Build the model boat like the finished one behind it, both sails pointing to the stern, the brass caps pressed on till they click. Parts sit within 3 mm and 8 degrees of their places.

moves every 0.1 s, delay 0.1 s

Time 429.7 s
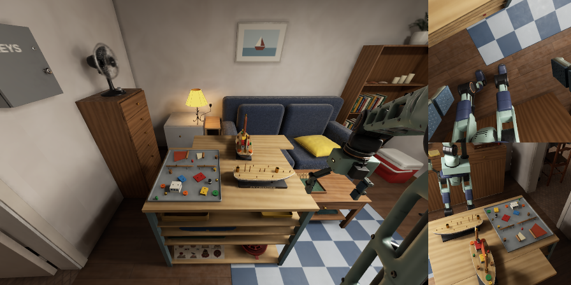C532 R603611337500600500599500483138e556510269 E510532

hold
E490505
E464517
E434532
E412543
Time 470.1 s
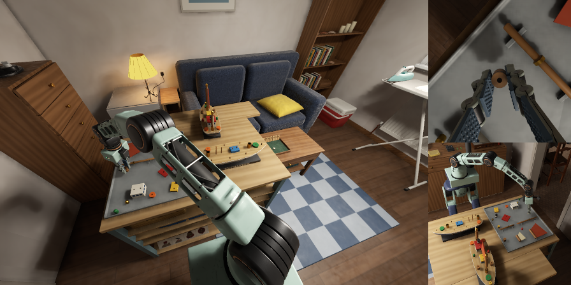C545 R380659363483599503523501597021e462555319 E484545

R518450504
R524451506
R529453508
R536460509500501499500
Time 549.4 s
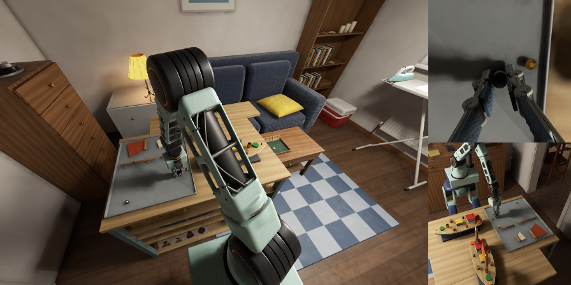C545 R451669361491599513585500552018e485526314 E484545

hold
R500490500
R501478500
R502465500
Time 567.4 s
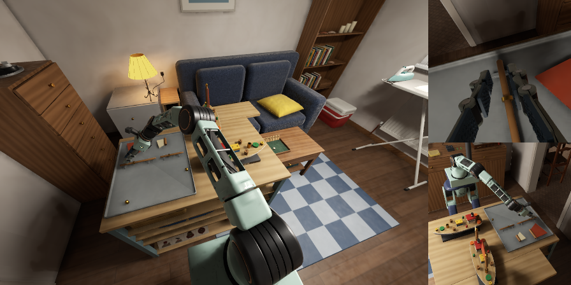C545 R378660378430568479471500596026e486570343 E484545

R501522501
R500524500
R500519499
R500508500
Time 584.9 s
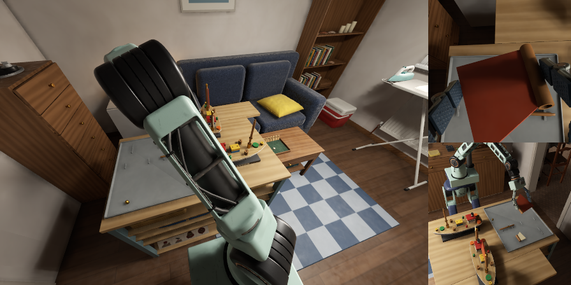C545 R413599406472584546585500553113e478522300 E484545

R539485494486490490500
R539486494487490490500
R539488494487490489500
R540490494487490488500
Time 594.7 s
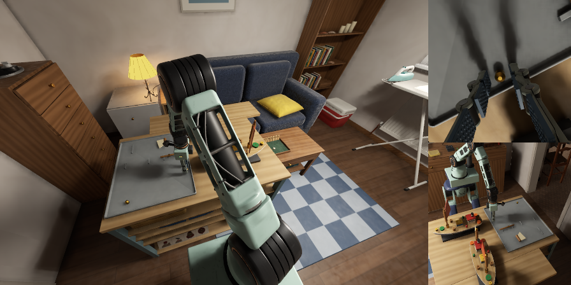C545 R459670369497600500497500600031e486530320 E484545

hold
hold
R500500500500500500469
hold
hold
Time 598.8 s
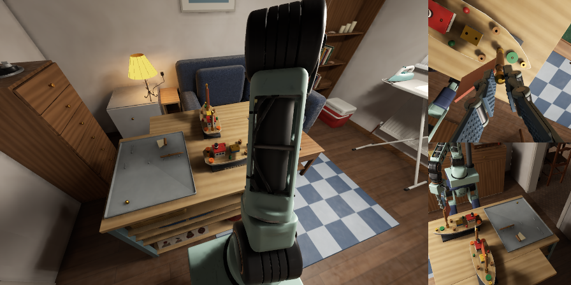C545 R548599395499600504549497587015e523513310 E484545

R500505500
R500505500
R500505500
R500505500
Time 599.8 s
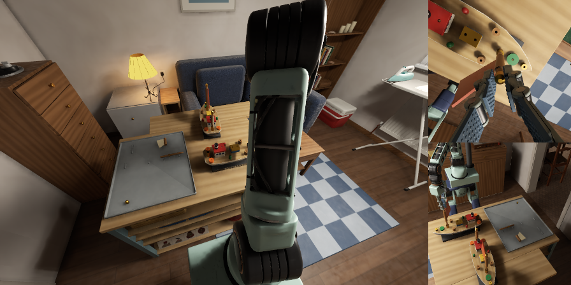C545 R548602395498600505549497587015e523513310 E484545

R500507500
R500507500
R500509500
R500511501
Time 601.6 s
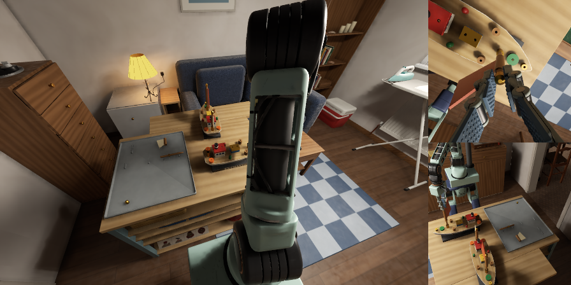C545 R548603395498600505549497587015e523513310 E484545

hold
hold
hold
hold
R500500500500500500510
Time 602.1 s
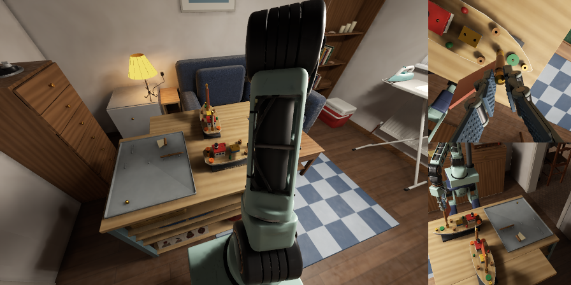C545 R548604395498600505549497587015e523513310 E484545

R500500500500500500509
hold
hold
hold
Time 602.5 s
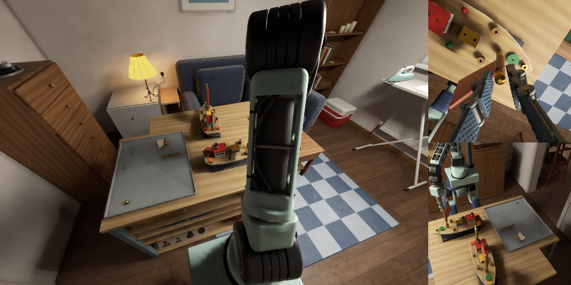C545 R548604395498600505549497587024e523513310 E484545

hold
R500491500
R500481498500500500491
R502471489501500502500
R504468478502500505476
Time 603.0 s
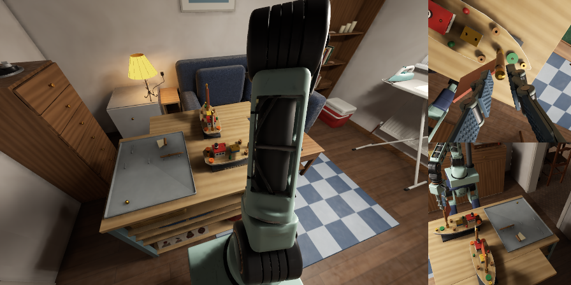C545 R548599394497600505549497587021e524512309 E484545

R507480466503500508500
R508500459503499509500
R506523467502499508500
R504538481501500507500
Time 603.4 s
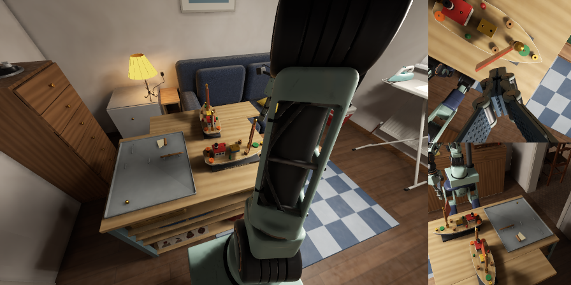C545 R551596379485598510549499587000e528505294 E484545

R502538493500500504500
R500529498
R494514501
R489505503
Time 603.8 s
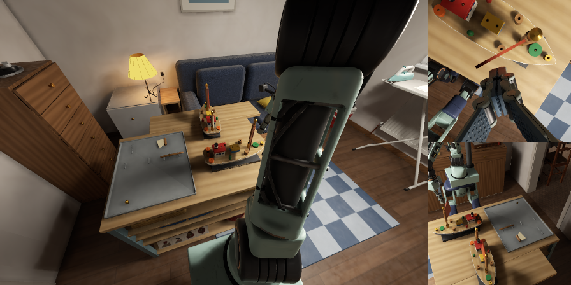C545 R551608377481598510549500587000e529506296 E484545

R484500504
R480499505
R478500507
R478500509
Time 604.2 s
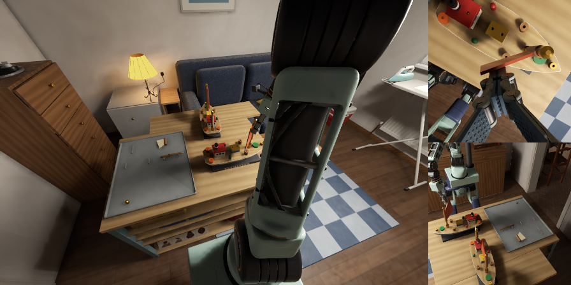C545 R544608378482598510549500587000e527506296 E484545

R482500511
R485500511
R488500509
R492500507
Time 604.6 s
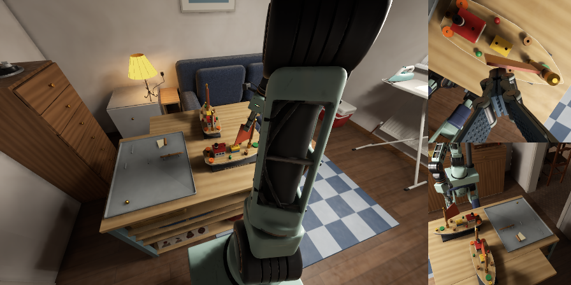C545 R536608383482598510549500587000e525507298 E484545

R496500504
hold
R500500500
hold
hold
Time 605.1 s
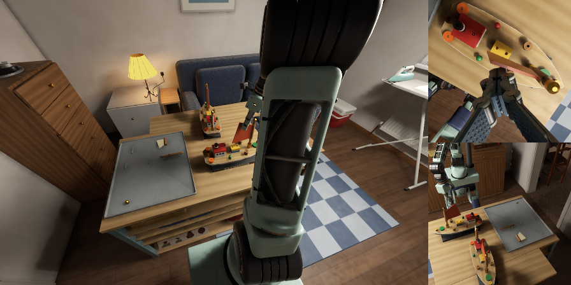C545 R535608384481598510549500587000e525507299 E484545

hold
hold
R501500499
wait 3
R498500503
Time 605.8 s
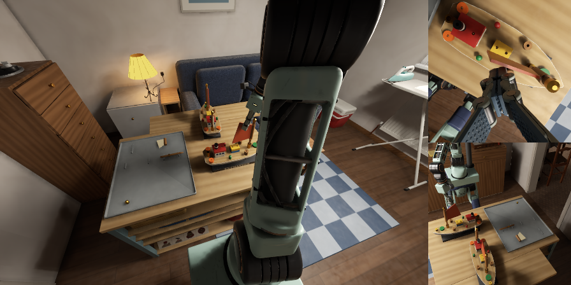C545 R535608384481598510549500587000e525507299 E484545

R497500505
R497500505
R498500503
hold
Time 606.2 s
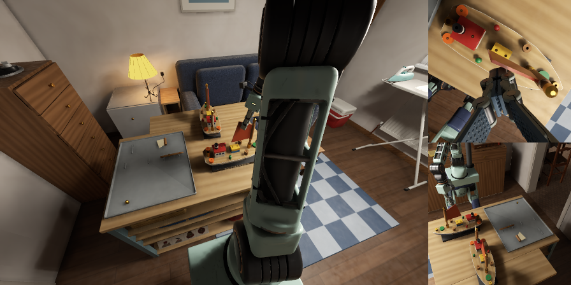C545 R534608386481598510549501587000e524508300 E484545

hold
hold
R499500501
R499500502
hold
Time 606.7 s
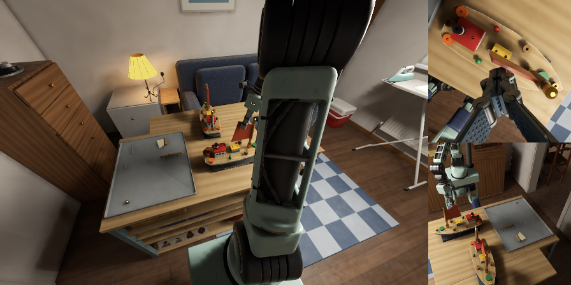C545 R534608386481598510549500587000e524508300 E484545

hold
hold
R501494493
R502489485
R498490473501498502500
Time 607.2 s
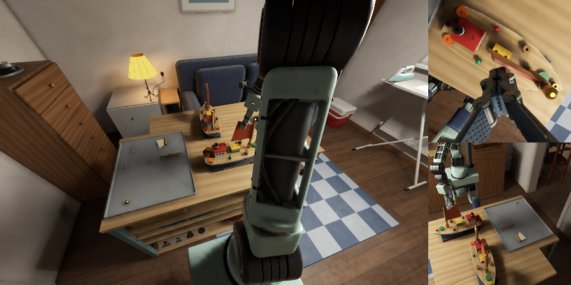C545 R534607385481598510549501587000e525507299 E484545

R490496464502495503510
R474503466502493503508
R459508475501493504511
R451513487501492505500
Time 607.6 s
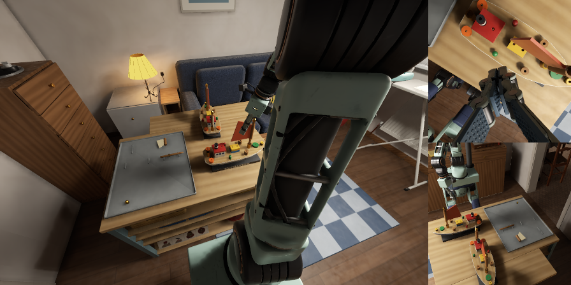C545 R529605372478597512543499590005e525503286 E484545

R450515494501490505510
R449516499502490506500
R449518503502490507504
R450519505502489507500
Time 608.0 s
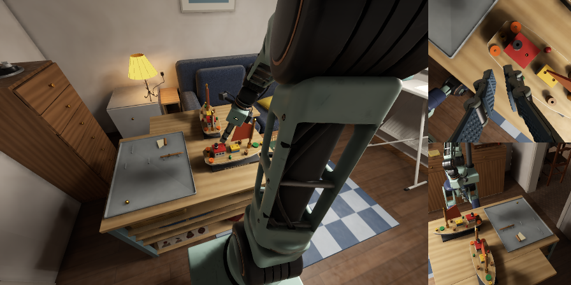C545 R507611368469595510531500595016e523503284 E484545

R450520507501488507504e487508525
R452520509501488507500e486510529
R452521510501488508500
R453522512501489508503
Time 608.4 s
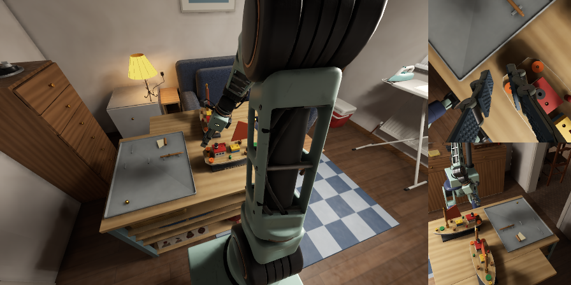C545 R486620371459591505514501599024e518506295 E484545

R455523514501489508500
R455524515501489508500
R457525517501489507500
R459527518500490507500
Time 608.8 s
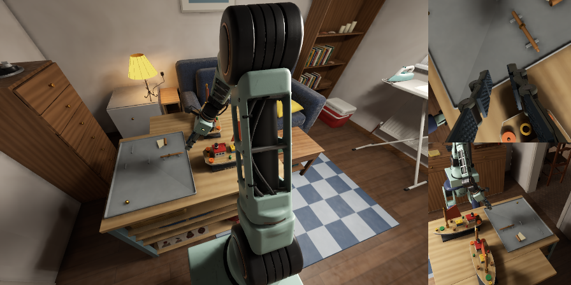C545 R466630376448586497497501600027e513514311 E484545

R460529520500490507500
R463530522500491507500
R466532524500492506500
R471535525499493505500
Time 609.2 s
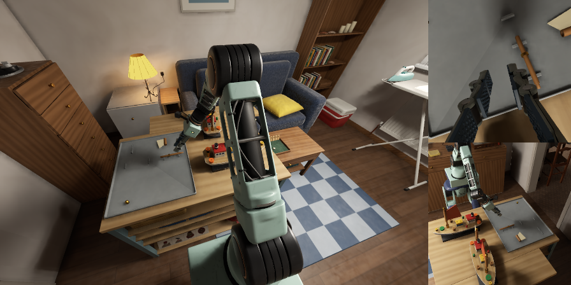C545 R446644385441579487479501598027e507534332 E484545

R478535525500494504500e487547530
R486530521500496503500
R492522515500498502500
R498512508
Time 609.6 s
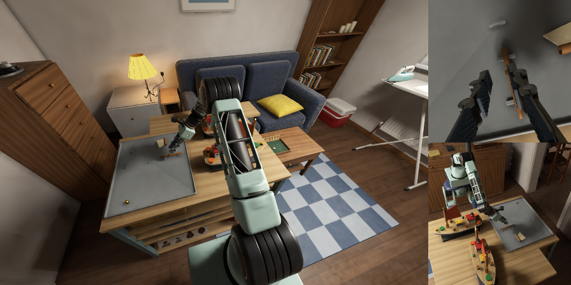C545 R438657393439576481471501596027e503548341 E484545

R500504503
hold
hold
R500506501
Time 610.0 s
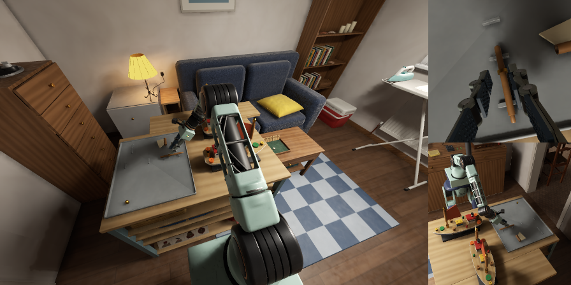C545 R437660395438576481471501596027e503552343 E484545

R500514501501500500500
R501522501
R501525501
R500518501
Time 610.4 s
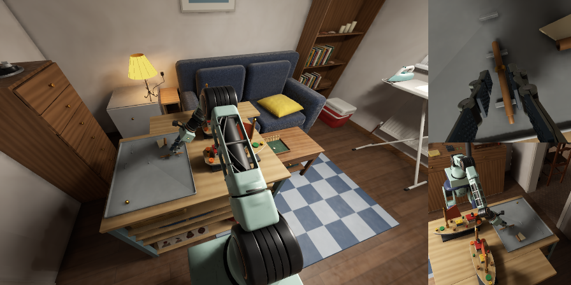C545 R437665396438576481471500596027e503556345 E484545

R500508500
hold
R501501500
hold
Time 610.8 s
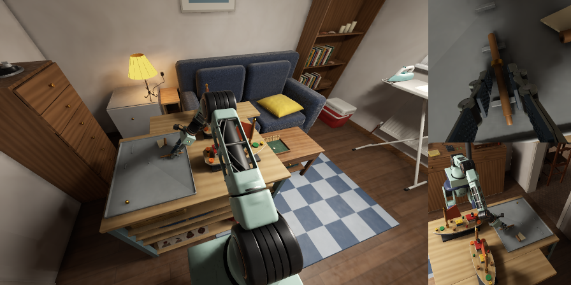C545 R437670396438576481471500596027e503559346 E484545

R500500500500500500473
hold
hold
hold
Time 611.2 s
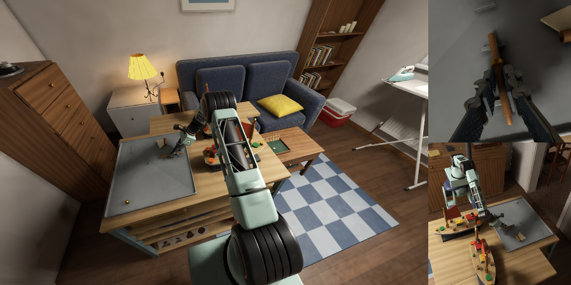C545 R437670396438576481471500596011e503559346 E484545

hold
hold
hold
hold
R500491500500501499500
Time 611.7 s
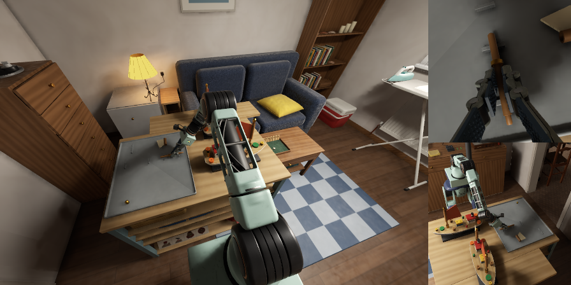C545 R437670396438576481471500596010e503559346 E484545

R501481500501501497500
R504471499503501492500
R508467497504502486500
R511467496504503483500
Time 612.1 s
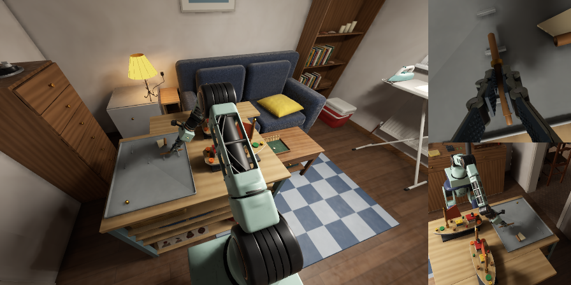C545 R438661396444581485473499596010e501551342 E484545

R513471495504503482500
R515475496504503482500
R516477495504503481500e474480471
R516479495503504481500e474486473
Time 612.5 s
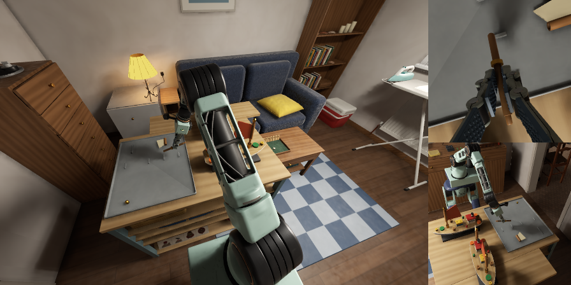C545 R445648393470595494478499598010e490535327 E484545

R516481494503504481500e477489475
R518483494503503482500e479493478
R518484494503503482500
R518485494503503481500
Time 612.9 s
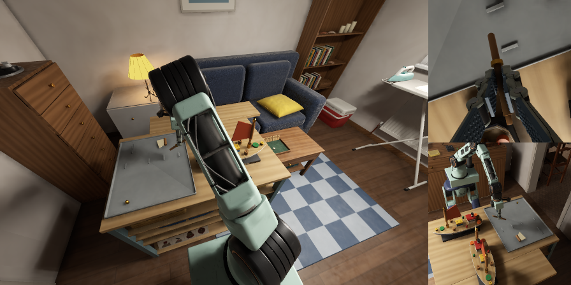C545 R453640391495600500483500599010e481531317 E484545

R518485494502503480500
R519486493502503481500
R519487494502503481500
R520487493502504481500
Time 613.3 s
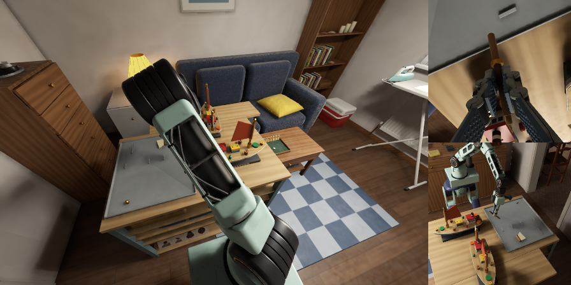C545 R461633388523597503488500599010e473532310 E484545

R521487493502504481500
R522487492501503482500
R523488492501503481500
R524488491501503481500
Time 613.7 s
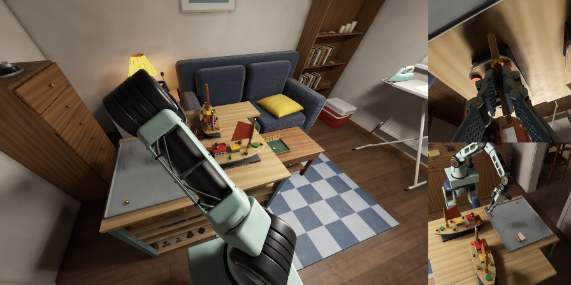C545 R471628385549587504493500600010e467535306 E484545

R526488490501503481500
R530489490500504482500e485512493
R532493489500504483500
R525502491500503486500
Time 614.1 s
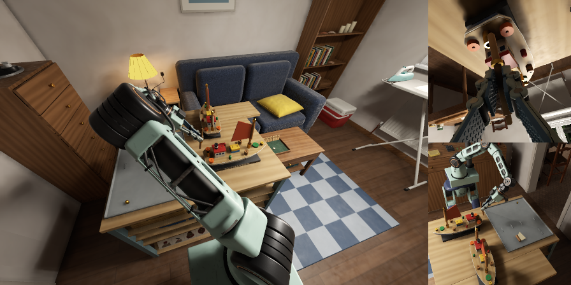C545 R484623381570571502498500600010e461540303 E484545

R516509494500501491500
R508508498
R502504499500500499500
hold
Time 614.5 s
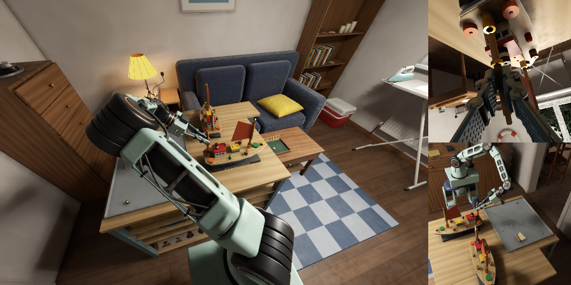C545 R488626379576565501499500600010e458543303 E484545

hold
R500500500
hold
R500501500
R500503501499500499500
R499505501
